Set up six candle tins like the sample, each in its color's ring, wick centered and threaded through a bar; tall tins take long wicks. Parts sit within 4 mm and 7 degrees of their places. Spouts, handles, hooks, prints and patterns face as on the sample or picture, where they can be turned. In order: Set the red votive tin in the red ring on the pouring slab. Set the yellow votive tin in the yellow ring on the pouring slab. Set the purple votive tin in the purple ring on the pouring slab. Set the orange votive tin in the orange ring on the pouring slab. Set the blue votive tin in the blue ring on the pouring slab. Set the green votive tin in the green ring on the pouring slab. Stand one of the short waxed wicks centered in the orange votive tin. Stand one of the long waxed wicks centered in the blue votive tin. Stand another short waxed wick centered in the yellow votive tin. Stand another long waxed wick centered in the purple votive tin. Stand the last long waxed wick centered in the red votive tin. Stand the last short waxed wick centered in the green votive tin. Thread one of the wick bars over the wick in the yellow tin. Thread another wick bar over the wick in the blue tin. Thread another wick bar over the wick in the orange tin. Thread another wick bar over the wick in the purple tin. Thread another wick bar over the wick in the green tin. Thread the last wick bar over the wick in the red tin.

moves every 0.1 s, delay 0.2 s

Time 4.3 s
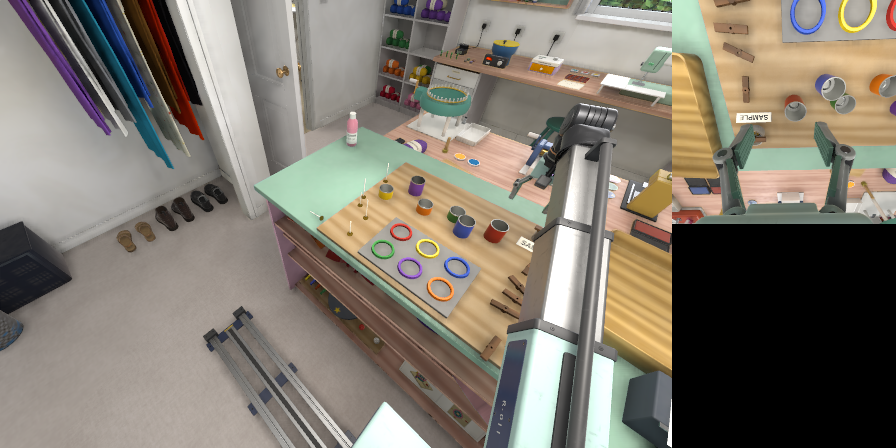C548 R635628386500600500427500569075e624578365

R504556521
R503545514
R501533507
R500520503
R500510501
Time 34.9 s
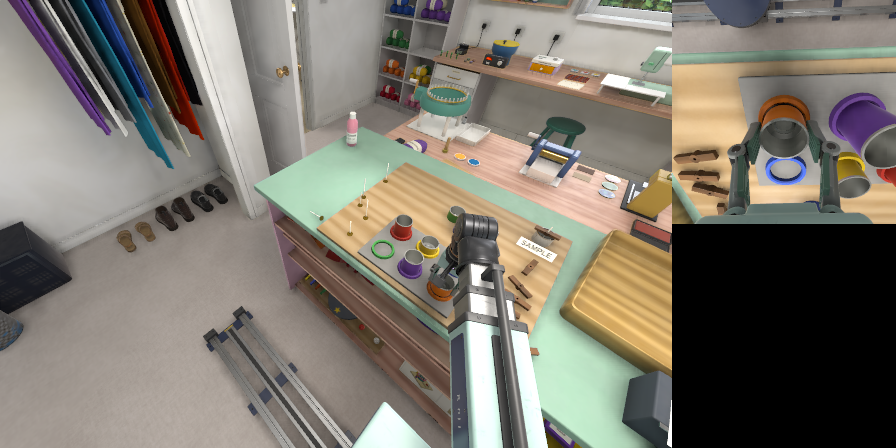C548 R577667345500600500427500569055e571613321

R500503500500500500520
hold
hold
hold
hold
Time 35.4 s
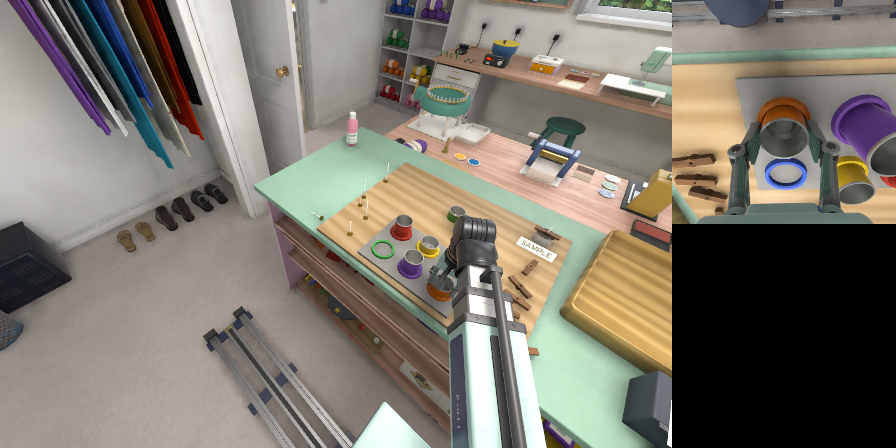C548 R577669345500600500427500569057e571615321

hold
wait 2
R500490500
R501480503
R508469515
R517465529
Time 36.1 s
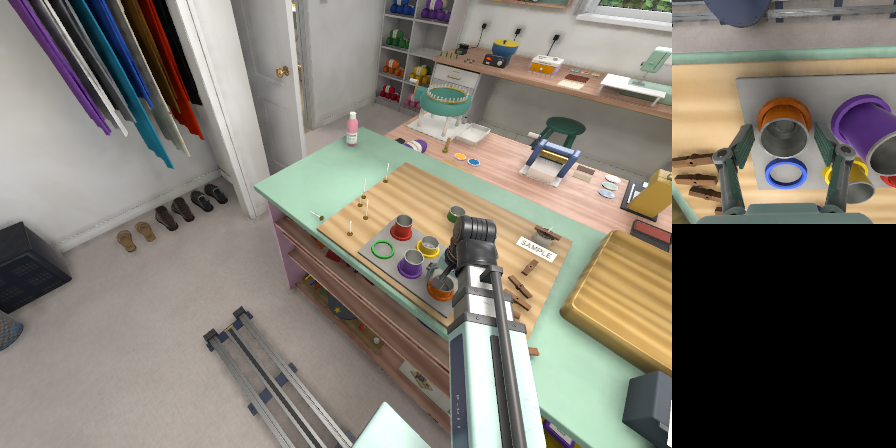C548 R577668345500600500427500569075e571614320

R527469545
R533477555
R537485561
R539491564
R540495565
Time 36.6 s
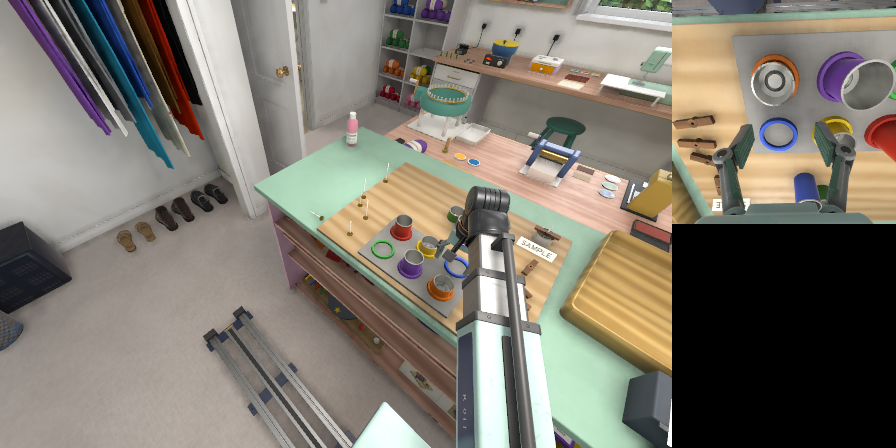C548 R585657358500600500427500569075e577605332

R540497566
R540499566
R539500565
R537502561
R534504554
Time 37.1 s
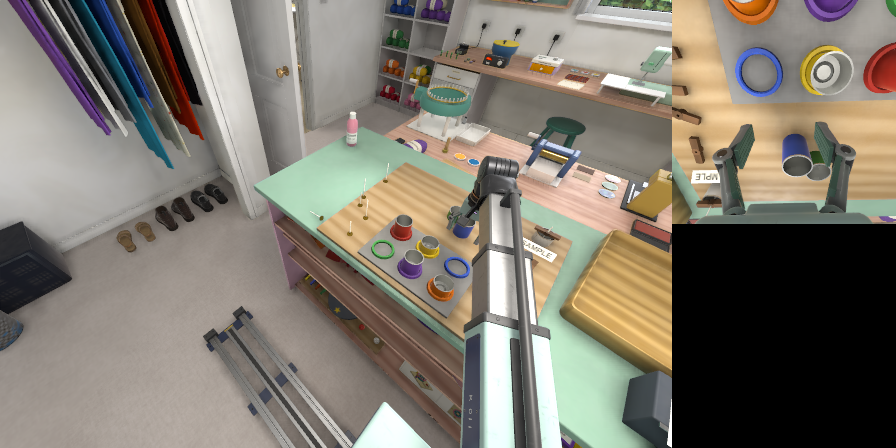C548 R600655384500600499427500569075e591602358

R525508540
R515511525
R507510513
R503506505
hold
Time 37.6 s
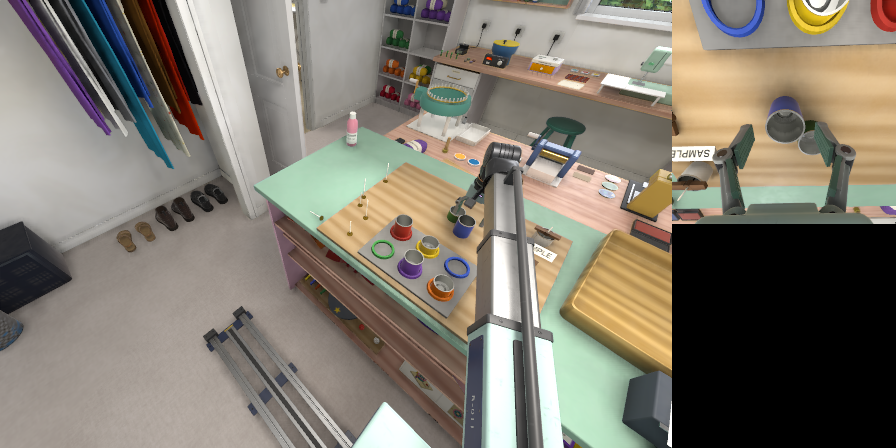C548 R611657401500600499427500569075e602603377

hold
hold
R500505500
R500510500
R500516500
R500518500
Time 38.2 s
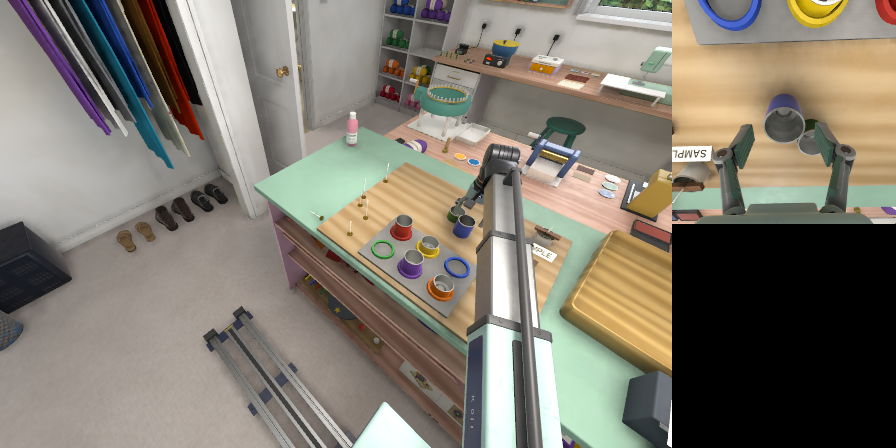C548 R611659402500600500427500569075e603605379

R500517500
R500513500
hold
R500504500
hold
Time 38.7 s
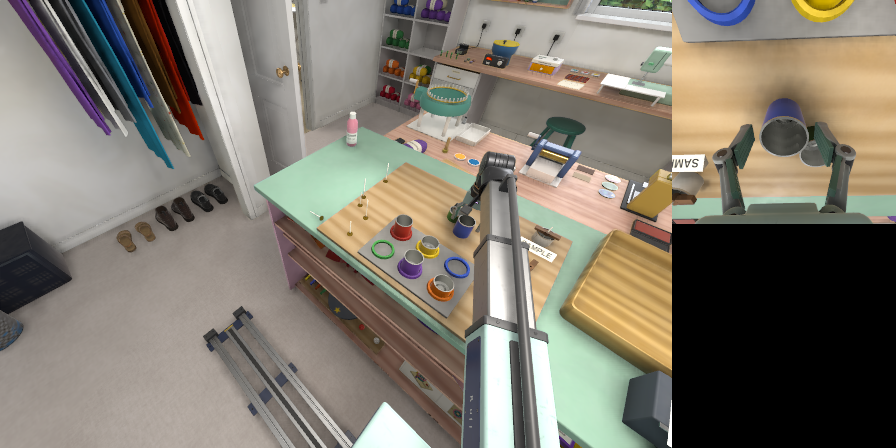C548 R611665402500600500427500569075e603610378

R500500500500500500475
R500500500
hold
hold
hold
hold
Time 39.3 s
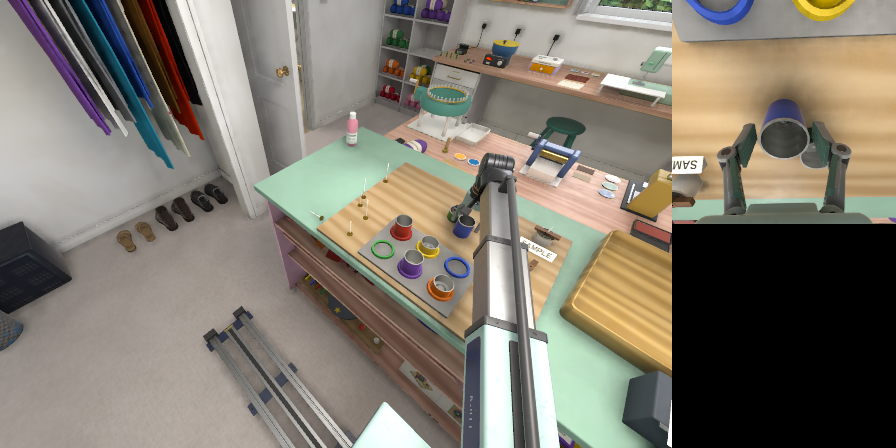C548 R611665402500600500427500569060e603611378

hold
R500500500500500500494
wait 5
R499493498
R497486493
R491480479
R484479463
R478481449
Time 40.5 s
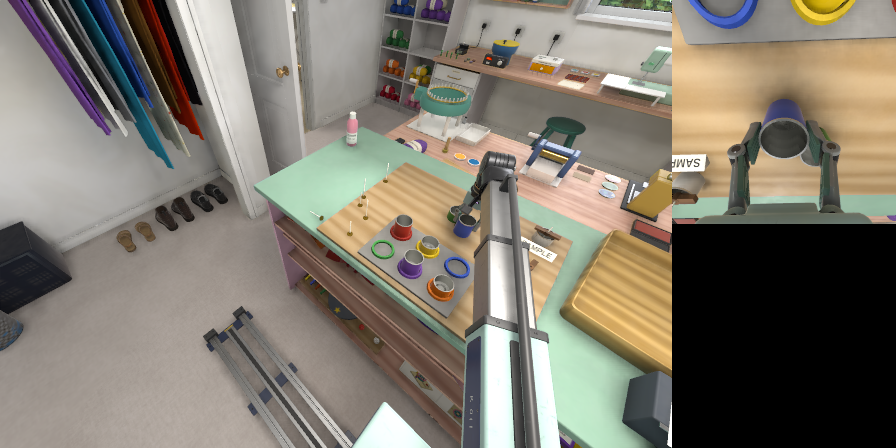C548 R611663401500600500427500569055e603609378

R474485440
R473489436
R473493436
R475496440
R477500448
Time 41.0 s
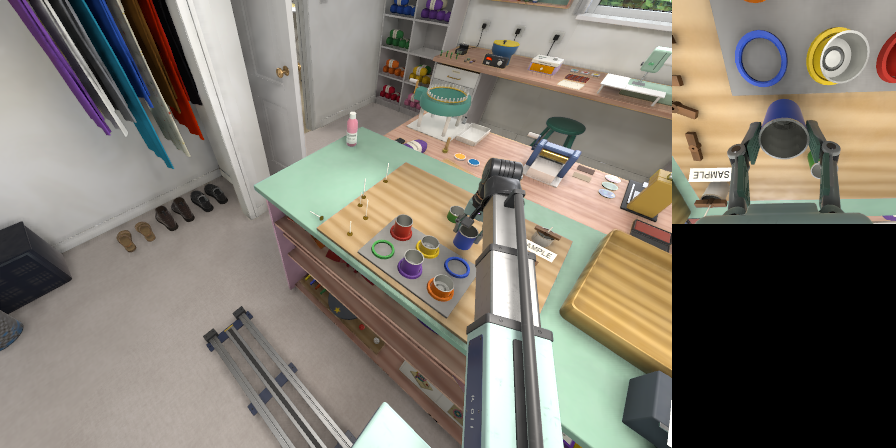C548 R602657381500600500427500569055e595604360

R484505463
R490509478
R496509490
hold
hold
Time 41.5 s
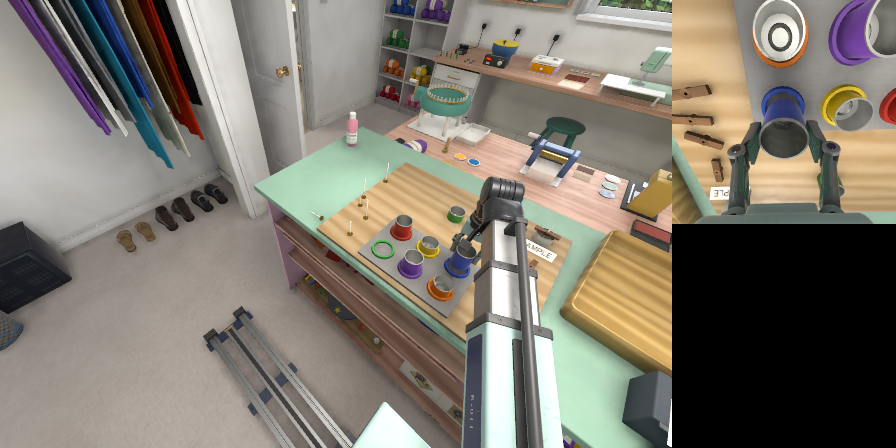C548 R595658364500600500427500569055e588604341

hold
hold
R500503499
R500506499
R500509500
R500509500
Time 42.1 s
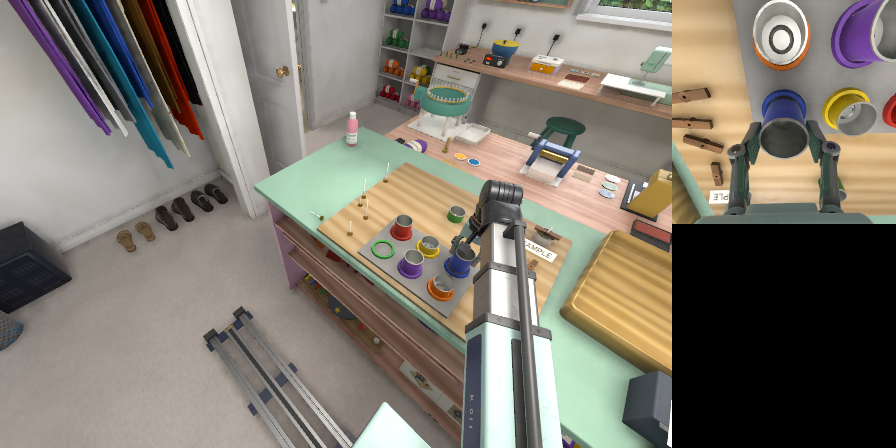C548 R595659363500600500427500569055e587606340

R500508500
R500507500
hold
R500503500500500500520
hold
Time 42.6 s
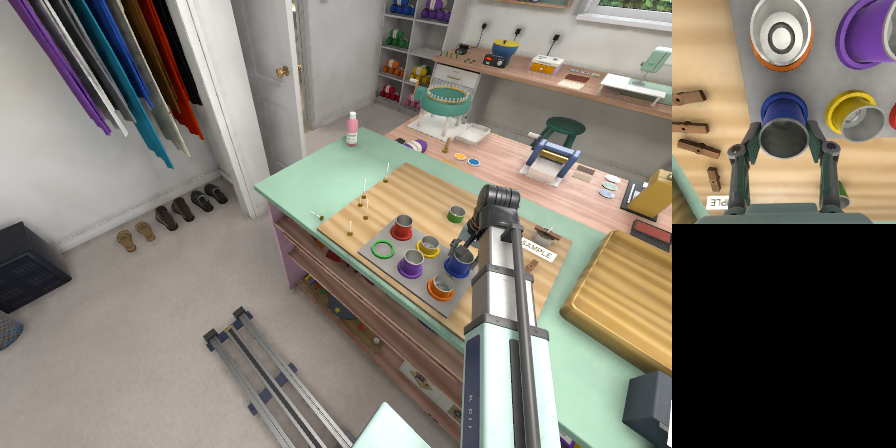C548 R595662363500600500427500569055e587609340

hold
hold
hold
hold
R500492500
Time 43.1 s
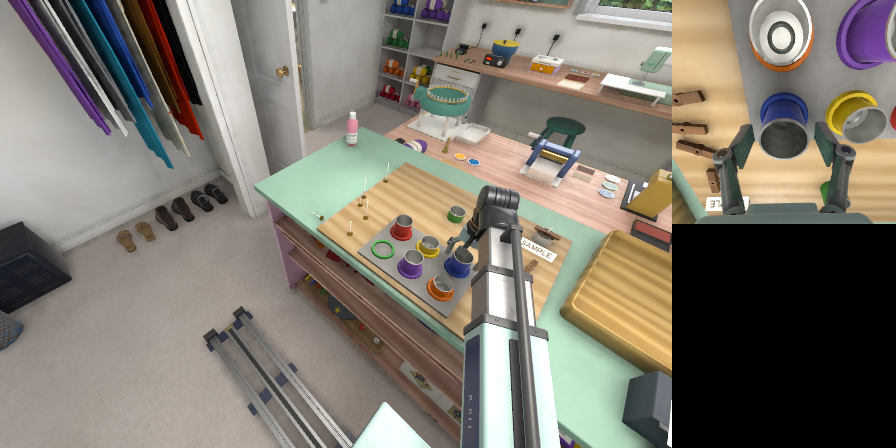C548 R595663363500600500427500569075e587609340

R500482502
R502471510
R506466521
R511475538
R516487552
R518499562
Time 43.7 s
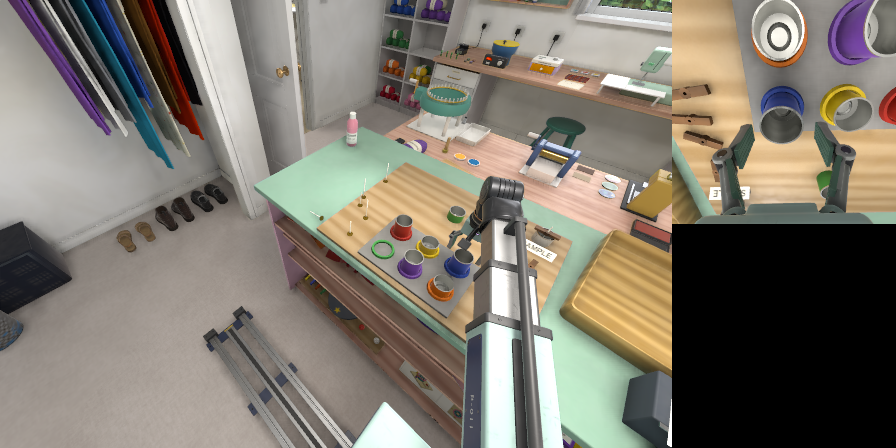C548 R595656366500600500427500569075e588603342

R520507567
R520510569
R520513569
R520514569
R519515567
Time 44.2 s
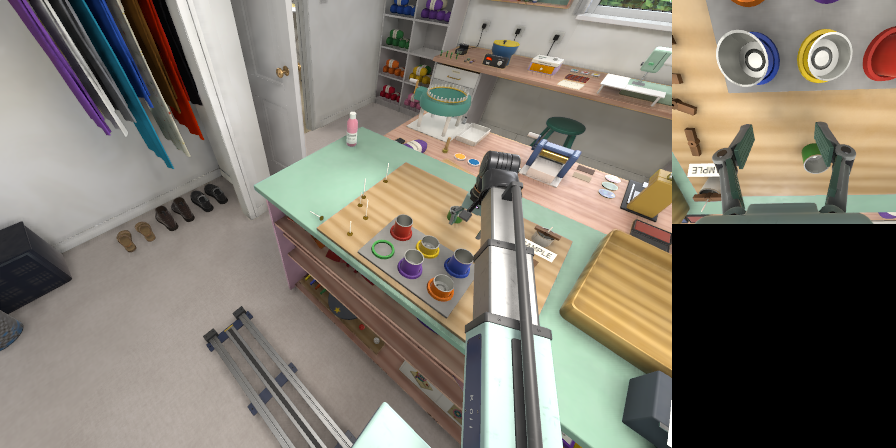C548 R602654388500600499427500569075e595601365

R518515562
R516516555
R511517539
R507516524
R503512511
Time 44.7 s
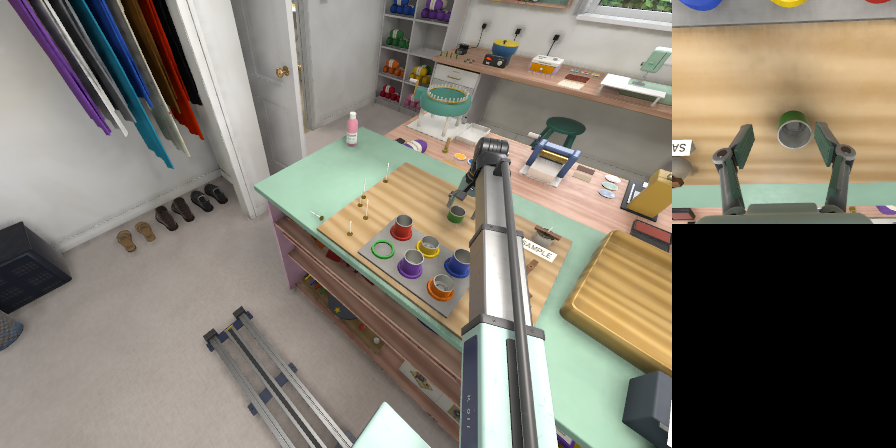C548 R609660414500600499427500569075e602606390

hold
hold
hold
hold
R500505500
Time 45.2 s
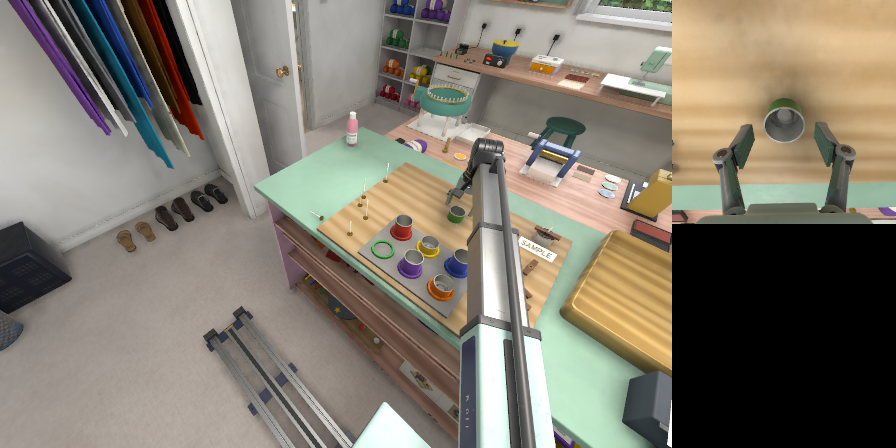C548 R611664420500600500427500569075e604609396

R500510500
R500516500
R500518500
R500516500
R500513500
hold
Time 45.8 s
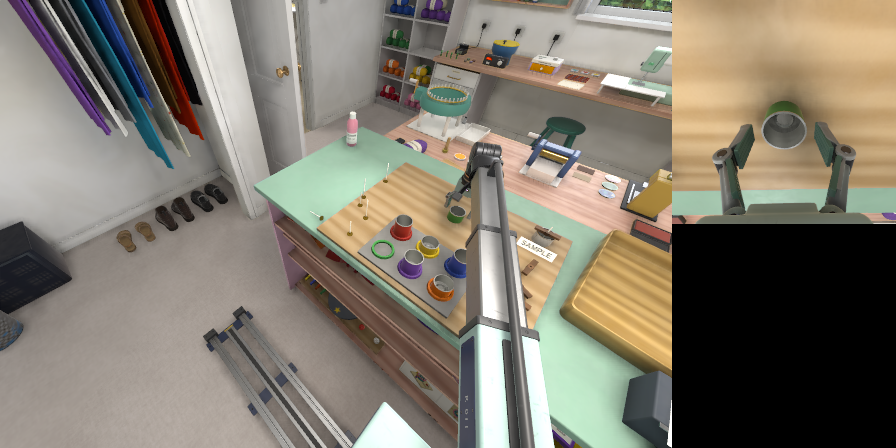C548 R611668420500600500427500569075e604613396

hold
hold
R500500500500500500475
hold
hold
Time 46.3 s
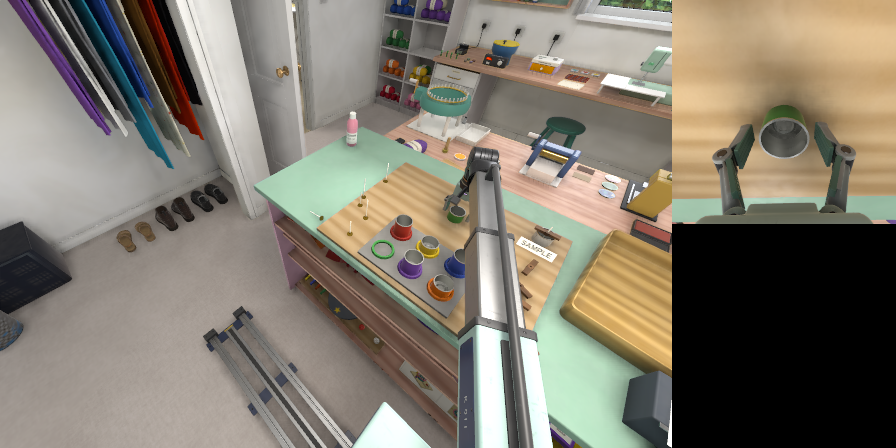C548 R611671420500600500427500569075e604616396

hold
hold
hold
R500500500500500500494
hold
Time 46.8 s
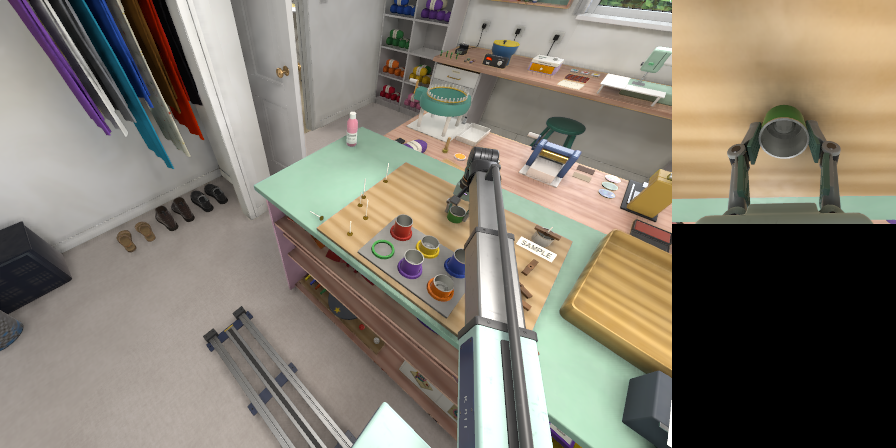C548 R611671420500600500427500569055e603616396

hold
R498491499
R494481496
R481469489
R467463482
R453462475
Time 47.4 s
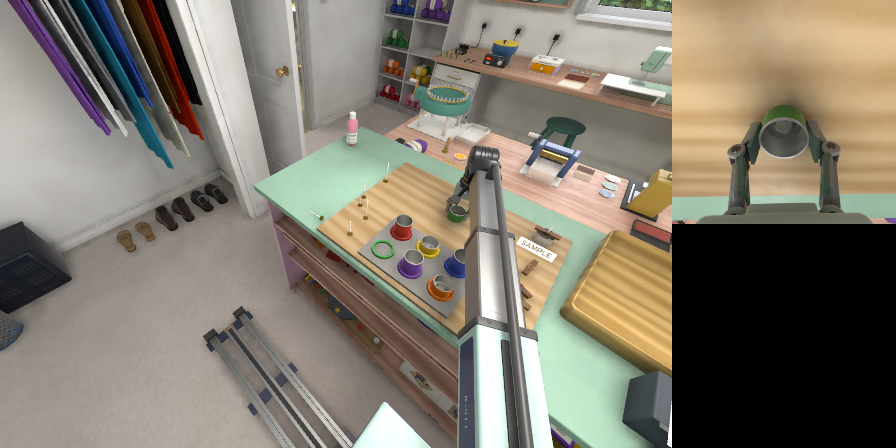C548 R610669419500600500427500569055e603614396

R444465470
R439469467
R436473465
R435476465
R434478464
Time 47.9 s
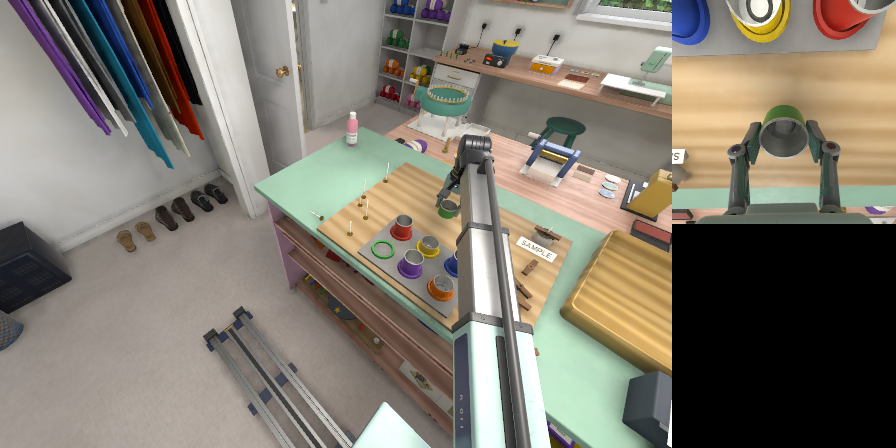C548 R594656410500600500427500569055e588602386

R434481464
R433484464
R433490464
R433497464
R436510465
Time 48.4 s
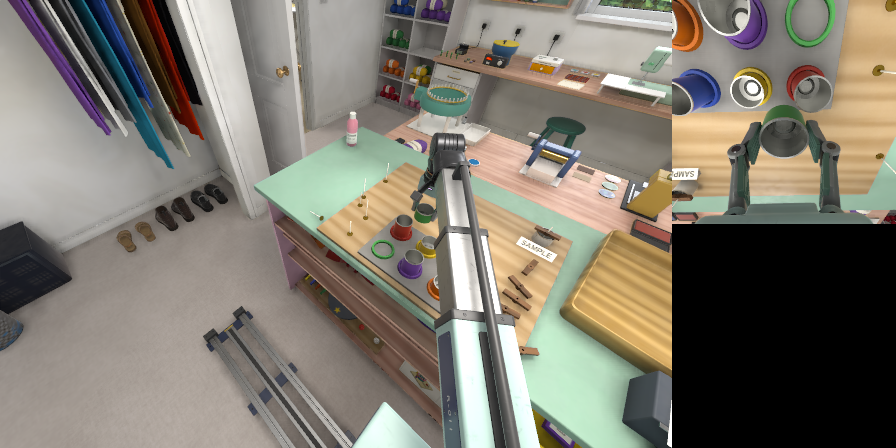C548 R568647396500600500427500569055e565595372

R441523467
R453538474
R467546482
R481544490
R491535495
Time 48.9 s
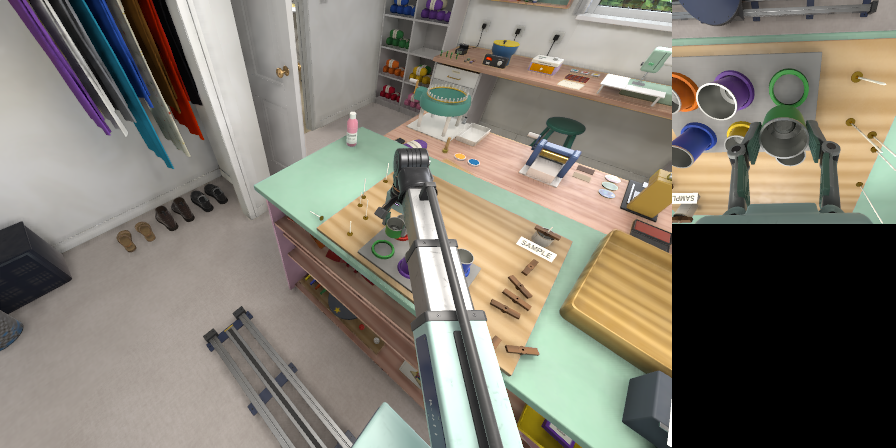C548 R544652383501600500427501569055e544599359

R496522498
hold
hold
hold
hold
